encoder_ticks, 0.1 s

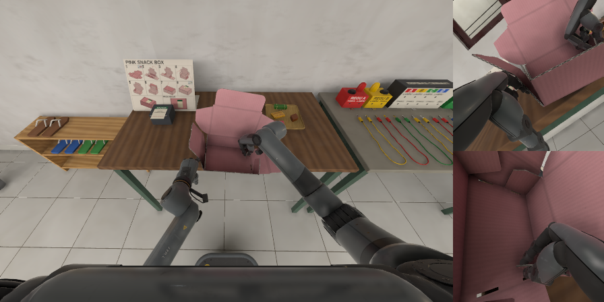R joints 25 24 -29 92 43 -66 -16, 595 -93 819, -2 -2 -100, 64 76 -3, 0, tips 8 33 123, 23 43 122, 6 45 64, -14 43 55. L joints -22 13 -30 114 -41 -31 47, 488 131 839, 50 -4 -87, -86 5 -50, 66, tips 17 13 122, 28 -96 126, 6 -43 75, -13 -40 67. Torso joints 676. Base. Head 0 52. Camera 122 1 1425, 62 0 -78, 0 -100 0
2330,2320,1713,3093,2533,1296,1871,0,8,33,123,23,43,122,6,45,64,-14,43,55,1797,2192,1706,3351,1579,1693,2584,66,17,13,122,28,-96,126,6,-43,75,-13,-40,67,676,0,0,2048,2048,2634

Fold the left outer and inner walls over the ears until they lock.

2333,2314,1714,3058,2558,1301,1860,0,19,56,115,23,30,115,6,45,64,-13,42,57,1788,2211,1735,3331,1604,1758,2576,65,17,13,122,27,-93,126,6,-43,75,-13,-40,66,676,0,0,2048,2048,2634
